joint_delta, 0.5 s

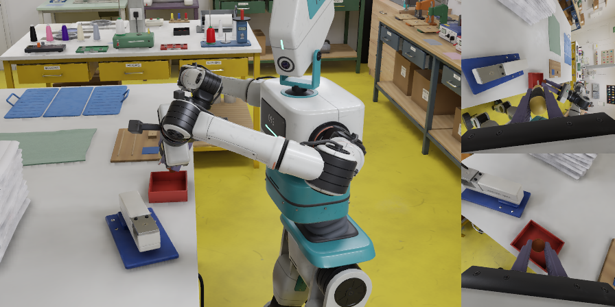R joints 94 46 -72 136 -102 93 71, 408 -120 85, 48 15 -87, 29 -96 0, 33. L joints 123 59 -103 86 -28 78 31, 468 174 253, 2 -81 -59, 1 -59 81, 29. Torso joints 397. Base. Camera 646 1449 791, -23 -89 -39, -97 26 -1

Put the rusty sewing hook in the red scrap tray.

R424506442501380453497487 L500500500500501500499481 B500500500
